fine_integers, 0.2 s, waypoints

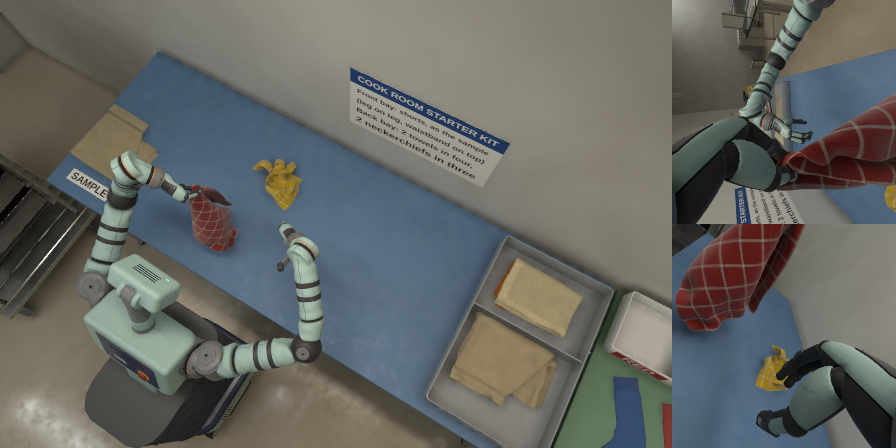R 584 -228 232, 7 11 -99, 51 85 13, 39, tips 13 13 104, 18 64 105, 3 66 106. L 530 32 412, 63 -19 -75, 32 95 2, 0, tips 12 -36 104, 19 -40 105, 3 -37 105. Base. Camera 261 -645 1707, 28 20 -94, 52 -86 -2
58404,-22826,23224,8339,29875,1951,3905,1288,1343,10421,1771,6450,10511,335,6565,10573,53028,3233,41167,4037,23942,-1188,0,1151,-3632,10403,1855,-4010,10488,335,-3689,10454,0,0,0

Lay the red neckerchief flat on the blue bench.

58779,-22908,23219,7933,29975,2025,3884,1250,1355,10410,1807,6507,10545,339,6559,10578,52685,3143,41143,5427,23965,-1731,0,1741,-6945,8311,1359,-1626,8990,454,-2640,9836,0,9,1
